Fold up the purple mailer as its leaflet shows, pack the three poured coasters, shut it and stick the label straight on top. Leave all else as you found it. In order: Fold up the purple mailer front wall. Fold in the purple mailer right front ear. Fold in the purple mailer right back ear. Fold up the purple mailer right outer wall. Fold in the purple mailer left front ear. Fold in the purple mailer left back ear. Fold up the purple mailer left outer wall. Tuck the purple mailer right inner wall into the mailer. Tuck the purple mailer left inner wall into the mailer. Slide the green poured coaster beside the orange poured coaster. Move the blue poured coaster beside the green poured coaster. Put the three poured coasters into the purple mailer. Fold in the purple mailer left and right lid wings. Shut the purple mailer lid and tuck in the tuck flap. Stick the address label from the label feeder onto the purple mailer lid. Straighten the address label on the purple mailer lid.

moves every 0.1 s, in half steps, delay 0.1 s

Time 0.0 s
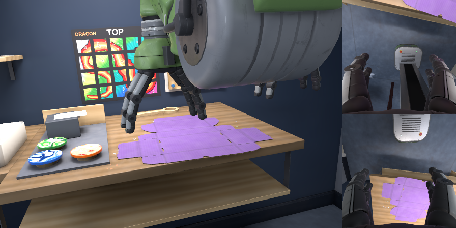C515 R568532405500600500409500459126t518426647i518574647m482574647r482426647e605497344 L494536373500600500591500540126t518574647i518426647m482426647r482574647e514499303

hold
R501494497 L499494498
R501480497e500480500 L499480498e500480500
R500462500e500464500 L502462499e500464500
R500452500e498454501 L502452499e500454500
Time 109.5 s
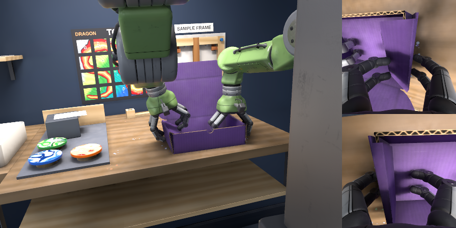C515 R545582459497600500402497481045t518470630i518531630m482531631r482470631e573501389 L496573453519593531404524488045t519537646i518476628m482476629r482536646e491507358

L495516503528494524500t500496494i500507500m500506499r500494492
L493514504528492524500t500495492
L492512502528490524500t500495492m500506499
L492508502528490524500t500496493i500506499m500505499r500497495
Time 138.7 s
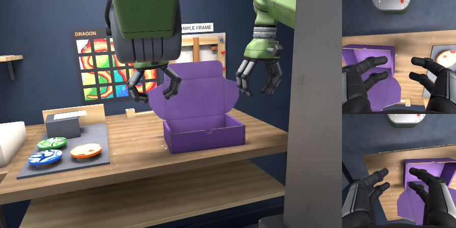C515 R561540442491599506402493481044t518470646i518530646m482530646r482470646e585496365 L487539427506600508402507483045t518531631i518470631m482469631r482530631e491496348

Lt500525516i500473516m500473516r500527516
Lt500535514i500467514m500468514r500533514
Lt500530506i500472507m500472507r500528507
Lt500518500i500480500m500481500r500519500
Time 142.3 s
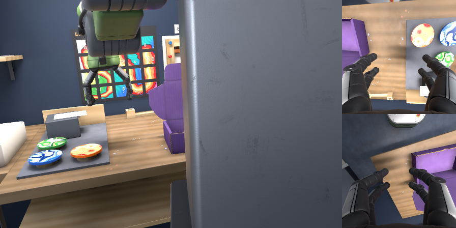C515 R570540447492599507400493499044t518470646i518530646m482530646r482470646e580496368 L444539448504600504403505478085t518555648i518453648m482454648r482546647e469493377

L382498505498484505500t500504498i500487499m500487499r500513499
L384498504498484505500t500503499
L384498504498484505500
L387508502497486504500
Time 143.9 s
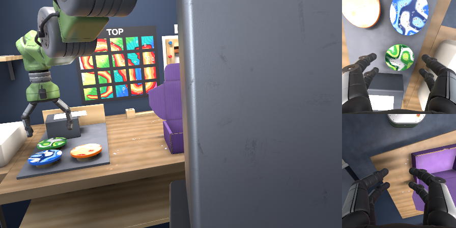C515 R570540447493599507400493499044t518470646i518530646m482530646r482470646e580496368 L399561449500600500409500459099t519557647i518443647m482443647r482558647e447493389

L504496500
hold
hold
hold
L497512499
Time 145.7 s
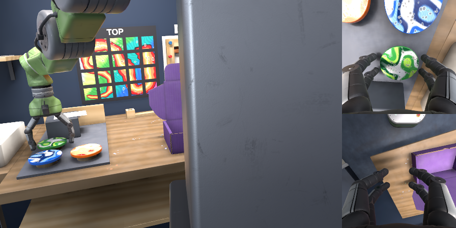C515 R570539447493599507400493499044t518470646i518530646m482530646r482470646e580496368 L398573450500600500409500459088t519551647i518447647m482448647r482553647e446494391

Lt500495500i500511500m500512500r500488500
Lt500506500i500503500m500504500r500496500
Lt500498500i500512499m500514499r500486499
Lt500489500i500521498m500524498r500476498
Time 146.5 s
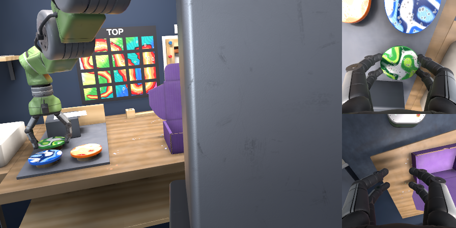C515 R570539448493599507400493499044t518470646i518530646m482530646r482470646e580496368 L398570450500600500409500459074t519547647i518456647m482456647r482548646e446494391

L520468486
L517478489
hold
hold
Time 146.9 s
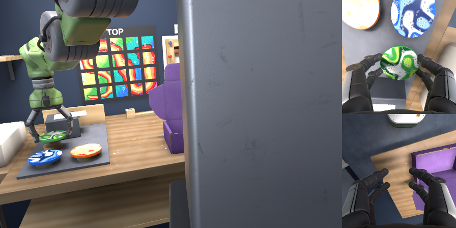C515 R570539447493599507400493499044t518470646i518530646m482530646r482470646e580496368 L401566448500600500409500459074t519547647i518456647m482456647r482548646e449495388

hold
L545498473500472500500
L589496445500444500500
L611496432500432500500
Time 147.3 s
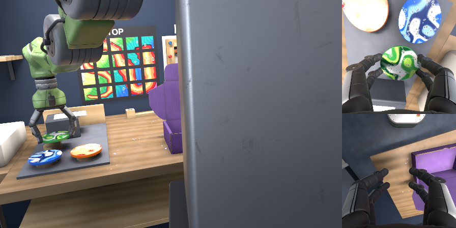C515 R569540448493599507400493499044t518470646i518530646m482530646r482470646e580496368 L409566444500600500419500442074t519547647i518456647m482456647r482548646e456500381

L608494434500432500500
L600510440499438498500
L584524450499446498500
L550526471499468498500
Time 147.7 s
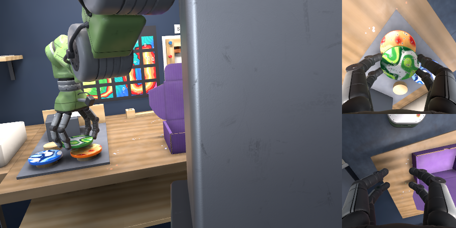C515 R570539447492599507400493499044t518470646i518530646m482530646r482470646e580496368 L430568431499600500452500412074t519547647i518456647m482456647r482548646e471504366

L517518489499488498500
L502510499
hold
hold
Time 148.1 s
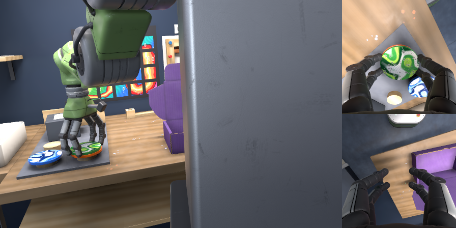C515 R570540448493599507400493499044t518470646i518530646m482530646r482470646e580496368 L432571431500600500457500410074t519547647i518456647m482456647r482548646e472505364

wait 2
Lt500491500i500518498m500519498r500477498
Lt500497500i500506500m500507500r500492500
Lt500501500i500499500m500499500r500501500
Lt500501500i500499500m500499500r500501500
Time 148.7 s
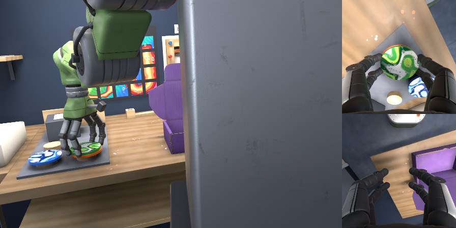C515 R570539447493599507400493499044t518470646i518530646m482530646r482470646e580496368 L432571430500600500457500410079t519549647i518454647m482453647r482550646e472505364

L501500497t500502500i500498500m500498500r500501500
Lt500502500i500498500m500498500r500502500
Lt500505500i500493500m500493500r500505500
Lt500509500i500488500m500489500r500510500
Lt500507500i500490500m500491500r500507500
Lr500503500
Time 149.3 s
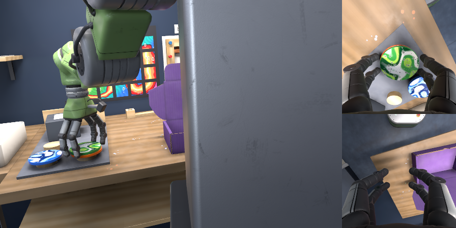C515 R570539447493599507400493499044t518470646i518530646m482530646r482470646e580496368 L432571430500600500457500410096t519557647i518444647m482444647r482558647e472505364

hold
hold
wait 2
L499492498
L486462494
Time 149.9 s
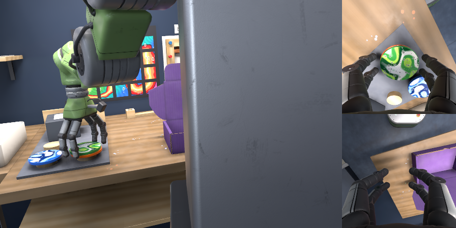C515 R570539447493599507400493499044t518470646i518530646m482530646r482470646e580496368 L432570430500600500457500410099t519558647i518443647m482443647r482558647e472505364

L465436488
L434450479
L410480471
L396494469
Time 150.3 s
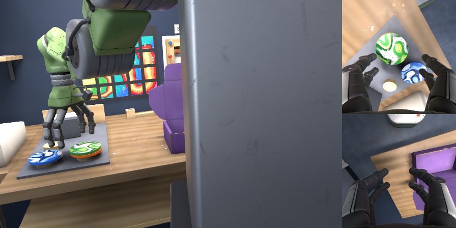C515 R570539447492599507400493499044t518470646i518530646m482530646r482470646e580496368 L419561426500600500457500410099t519558647i518443647m482443647r482558647e467502366

L401496471
L437496482
L478498491
hold
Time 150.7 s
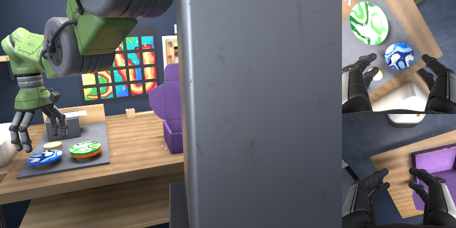C515 R570539448493599507400493499044t518470646i518530646m482530646r482470646e580496368 L405561422501600500457500410099t519558647i518443647m482443647r482558647e460501368

hold
hold
hold
L502514499
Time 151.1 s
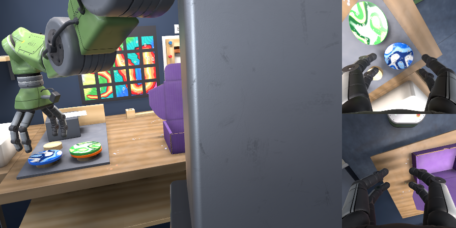C515 R570539447493599507400493499044t518470646i518530646m482530646r482470646e580496368 L405561422500600500457500410099t519558647i518443647m482443647r482558647e460501368

L501530497
L501536497
L501534497
L503534496
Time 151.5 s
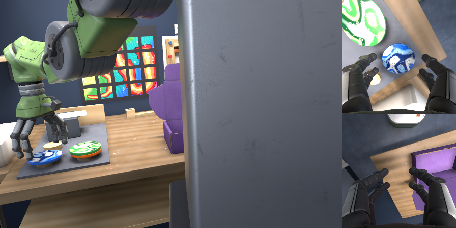C515 R570539448493599507400493499044t518470646i518530646m482530646r482470646e580496368 L405568422500600500457500410099t519558647i518443647m482443647r482558647e460503368

L503532496
L501518497
hold
hold
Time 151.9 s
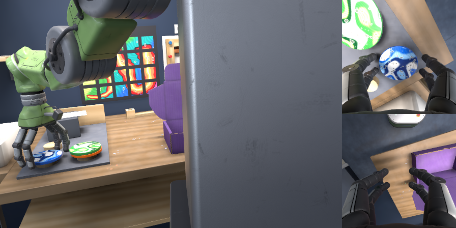C515 R570539447493599507400493499044t518470646i518530646m482530646r482470646e580496368 L405573422500600500457500410099t519558647i518443647m482443647r482558647e460504368

hold
L502498499
Lt499496500i500502500m500502500r500497500
Lt499491500i500508500m500508500r500491500
Lt500488500i500512500m500512500r500488500
Li500512500m500512500r500488500
Lt500494500i500512500m500512500r500488500
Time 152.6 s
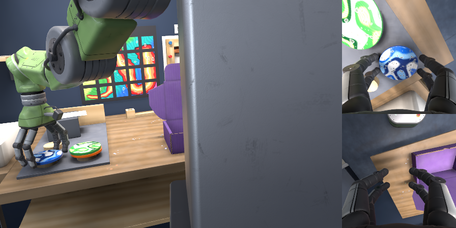C515 R570539447493599507400493499044t518470646i518530646m482530646r482470646e580496368 L405573422500600500457500410081t518548647i518451647m482451647r482549647e460504368

Lt500505500i500503500m500504500r500496500
Lt500498500i500513499m500514499r500486499
Lt500489500i500522498m500523498r500476498
Lt500485499i500526496m500527496r500471496
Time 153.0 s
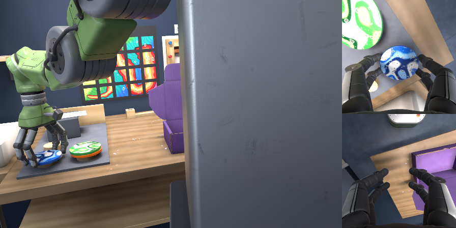C515 R570539447493599507400493499044t518470646i518530646m482530646r482470646e580496368 L405573422500600500457500410076t519548647i518456647m482455647r482547646e460504368

L501486497
L504472498
L513458503r500470496
L522454505
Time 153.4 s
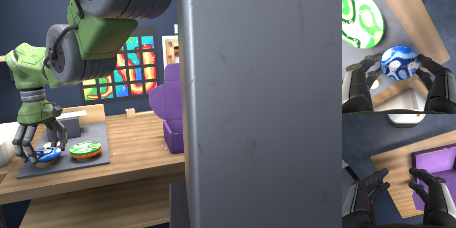C515 R570539448493599507400493499044t518470646i518530646m482530646r482470646e580496368 L406568423500600500457500410075t519547647i518457647m482455647r482547646e461503368

L516468501
L506486499
L502496499
hold
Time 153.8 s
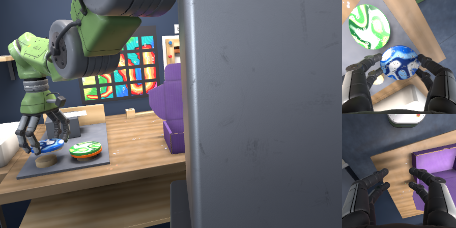C515 R570539447493599507400493499044t518470646i518530646m482530646r482470646e580496368 L408564423500600500457500410075t519547647i518456647m482455647r482547646e462502367

L510498502500506500500
L553498512500530500500
L597498526500552500500
L614508528500560500500
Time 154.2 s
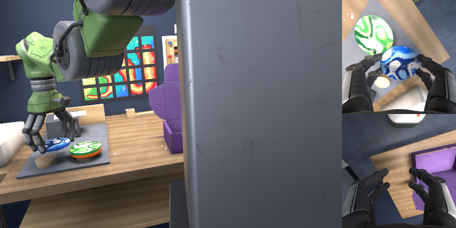C515 R570539448493599507400493499044t518470646i518530646m482530646r482470646e580496368 L418564426500600500440500420075t519547647i518456647m482455647r482547646e467503366

L602518526502556499500
L563524514501534497500
L521518505
L500510500500502500500
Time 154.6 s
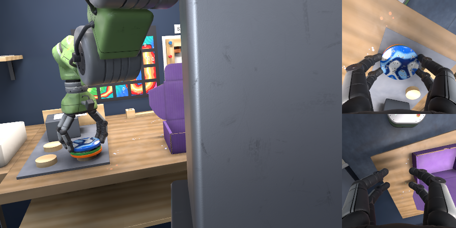C515 R570540447492599507400493499044t518470646i518530646m482530646r482470646e580496368 L432568430500600500421500439075t519547647i518456647m482455646r482547646e472505364

hold
L501498497502500499500
hold
hold
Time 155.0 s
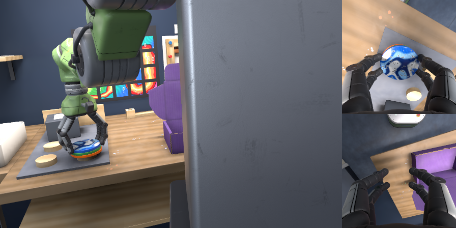C515 R570539447493599507400493499044t518470646i518530646m482530646r482470646e580496368 L432569430500600500421500439075t519547647i518456647m482455647r482547646e472505364

Lt499490500i500518498m500519498r500478498
Lt500497500i500506500m500506500r500492500
Lt500501500i500499500m500499500r500501500
Lt500501500i500499500m500499500r500501500
Lt500502500i500499500m500499500r500502500
Lt500502500i500498500m500498500r500502500
Lt500506500i500493500m500493500r500505500
Lt500509500i500488500m500489500r500509500
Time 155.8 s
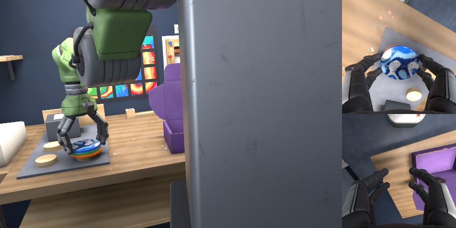C515 R570539447493599507400493499044t518470646i518530646m482530646r482470646e580496368 L432569430500600500421500439083t519551647i518452647m482451647r482551646e472505364

Lt500506500m500491500r500507500
Li500494500r500504500
hold
hold
hold
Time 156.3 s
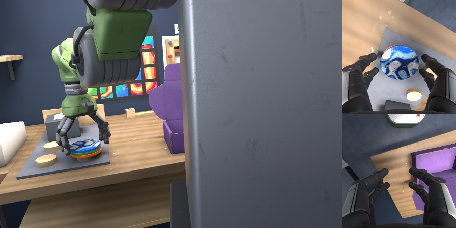C515 R570539447493599507400493499044t518470646i518530646m482530646r482470646e580496368 L432569430500600500421500439098t519557647i518443647m482443647r482558647e472505364

hold
L501500497
L501506497
L501514497
L500516500
L500516500
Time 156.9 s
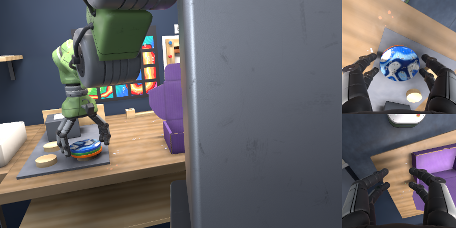C515 R570539447493599507400493499044t518470646i518530646m482530646r482470646e580496368 L432571430500600500421500439098t519557647i518443647m482443647r482558647e472506364

hold
L501502497
hold
hold
Lt499497500i500502500m500502500r500497500
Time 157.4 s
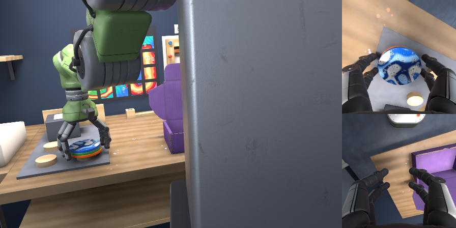C515 R570539447493599507400493499044t518470646i518530646m482530646r482470646e580496368 L432573430500600500421500439098t519557647i518443647m482443647r482558647e472506364

Lt499491500i500508500m500508500r500492500
Lt500488500i500511500m500512500r500488500
Li500511500m500512500r500488500
Lt500494500i500511500m500512500r500488500
Lt500505500i500501500m500501500r500499500
